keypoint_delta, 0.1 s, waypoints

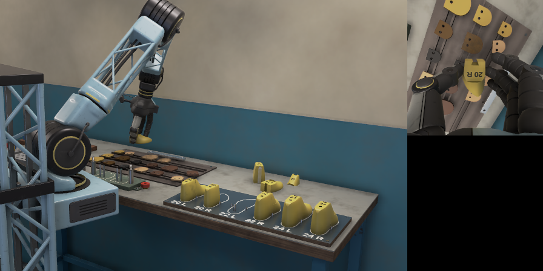R -267 472 2000, -22 97 14, 15 -10 98, 40, tips 0 -34 177, 30 39 178, 0 29 178, -30 39 178. Base. Camera 594, 1 23 97, 100 -3 0

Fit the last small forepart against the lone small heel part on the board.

R578500409507497495479501469t500506498i500500500m500486496r500500500
